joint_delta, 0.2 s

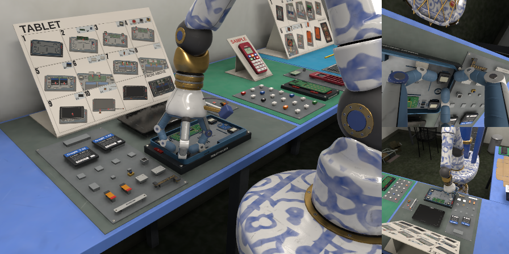R joints 12 22 16 125 10 36 -84, 412 64 23, -5 20 -98, 20 96 19, 34, tips 0 -26 132, 22 13 132, -21 12 132. Torso joints 412. Base. Camera -84 497 419, 65 -61 -45, -68 -73 -1

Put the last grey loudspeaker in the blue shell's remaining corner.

R504501502503506497496502t500500501i500500501m498501501 B500500500
